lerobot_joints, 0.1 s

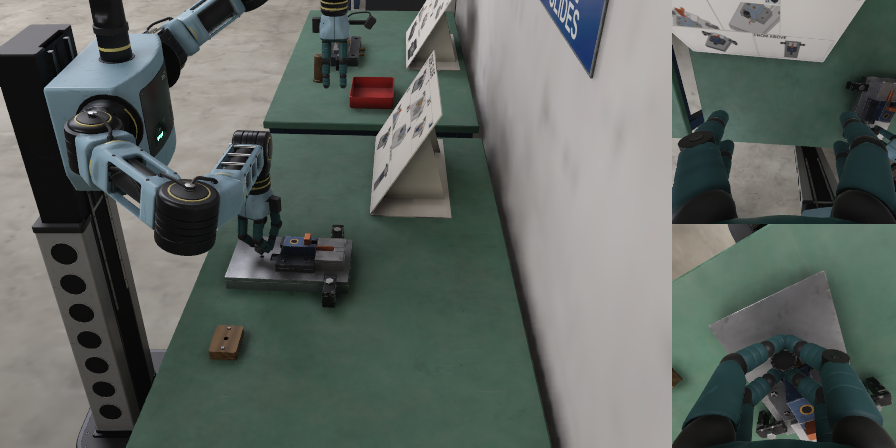R joints 84 51 -97 134 -101 84 -158, 325 -132 64, 0 0 -100, 46 89 0, 0, tips 20 -4 129, 19 6 131, -19 5 131, -19 -5 130. L joints 120 43 -97 91 -68 103 -41, 477 200 311, 0 0 -100, 0 -100 0, 112, tips 19 66 131, 19 -66 131, -19 -66 131, -19 66 131. Torso joints 676. Base. Camera 511 -1253 847, -2 84 -55, 100 2 -1
{"right_j1.pos": 84.0, "right_j2.pos": 50.7, "right_j3.pos": -97.0, "right_j4.pos": 134.1, "right_j5.pos": -100.9, "right_j6.pos": 84.3, "right_j7.pos": -158.5, "right_grip.pos": 0, "right_thumb_x.pos": 19.7, "right_thumb_y.pos": -3.5, "right_thumb_z.pos": 129.3, "right_index_x.pos": 18.6, "right_index_y.pos": 5.5, "right_index_z.pos": 130.8, "right_middle_x.pos": -18.6, "right_middle_y.pos": 4.6, "right_middle_z.pos": 130.8, "right_ring_x.pos": -18.6, "right_ring_y.pos": -4.9, "right_ring_z.pos": 130.4, "left_j1.pos": 120.5, "left_j2.pos": 43.2, "left_j3.pos": -97.4, "left_j4.pos": 90.7, "left_j5.pos": -67.6, "left_j6.pos": 103.3, "left_j7.pos": -41.3, "left_grip.pos": 100, "left_thumb_x.pos": 18.6, "left_thumb_y.pos": 66.1, "left_thumb_z.pos": 131.0, "left_index_x.pos": 18.6, "left_index_y.pos": -66.1, "left_index_z.pos": 131.1, "left_middle_x.pos": -18.6, "left_middle_y.pos": -66.1, "left_middle_z.pos": 131.1, "left_ring_x.pos": -18.6, "left_ring_y.pos": 66.1, "left_ring_z.pos": 131.0, "t1.pos": 676.2, "forward.pos": 0.0, "left.pos": 0.0, "turn_left.pos": 0.0}

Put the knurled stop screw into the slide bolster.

{"right_j1.pos": 83.5, "right_j2.pos": 50.5, "right_j3.pos": -97.4, "right_j4.pos": 133.7, "right_j5.pos": -101.6, "right_j6.pos": 83.9, "right_j7.pos": -158.6, "right_grip.pos": 0, "right_thumb_x.pos": 18.6, "right_thumb_y.pos": 23.1, "right_thumb_z.pos": 110.6, "right_index_x.pos": 18.6, "right_index_y.pos": -35.1, "right_index_z.pos": 94.8, "right_middle_x.pos": -18.6, "right_middle_y.pos": -35.5, "right_middle_z.pos": 94.8, "right_ring_x.pos": -18.6, "right_ring_y.pos": 35.0, "right_ring_z.pos": 95.4, "left_j1.pos": 120.5, "left_j2.pos": 43.2, "left_j3.pos": -97.4, "left_j4.pos": 90.7, "left_j5.pos": -67.6, "left_j6.pos": 103.3, "left_j7.pos": -41.3, "left_grip.pos": 100, "left_thumb_x.pos": 18.6, "left_thumb_y.pos": 66.1, "left_thumb_z.pos": 131.0, "left_index_x.pos": 18.6, "left_index_y.pos": -66.1, "left_index_z.pos": 131.1, "left_middle_x.pos": -18.6, "left_middle_y.pos": -66.1, "left_middle_z.pos": 131.0, "left_ring_x.pos": -18.6, "left_ring_y.pos": 66.1, "left_ring_z.pos": 131.0, "t1.pos": 676.2, "forward.pos": 0.0, "left.pos": 0.0, "turn_left.pos": 0.0}
